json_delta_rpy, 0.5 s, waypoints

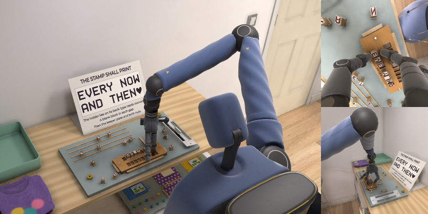R 644 -103 68, -2 0 -100, -88 48 2, 73, tips 0 -20 176, 15 25 178, -15 126 155. Base. Camera -498 650 1310, 66 -46 -60, -54 -84 6

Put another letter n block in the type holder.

{"arm": {"position": {"x": -14.0, "y": 47.7, "z": 25.1}, "rotation": {"roll": -0.3, "pitch": -0.3, "yaw": 4.6}, "thumb": {"thumb_x": 0.0, "thumb_y": -0.1, "thumb_z": 0.0}, "index": {"index_x": 0.0, "index_y": -0.1, "index_z": 0.1}, "middle": {"middle_x": 0.0, "middle_y": 0.2, "middle_z": 0.2}}, "base": {"forward": -0.1, "left": 0.0, "turn_left": 0.0}}
